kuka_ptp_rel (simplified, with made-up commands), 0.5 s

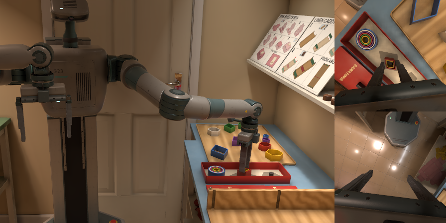R joints 105 33 -88 115 -74 94 -97, 510 -114 274, 0 0 -100, 0 100 0, 128. L joints 83 8 97 90 97 84 122, 474 664 46, -1 0 -100, -65 76 0, 42. Torso joints 670. Base. Camera 1619 -95 694, -90 32 -30, 32 95 4

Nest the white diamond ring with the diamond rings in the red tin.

L: PTP_REL {A1 0.24, A2 6.95, A3 0.34, A4 2.23, A5 -0.23, A6 0.61, A7 2.74}
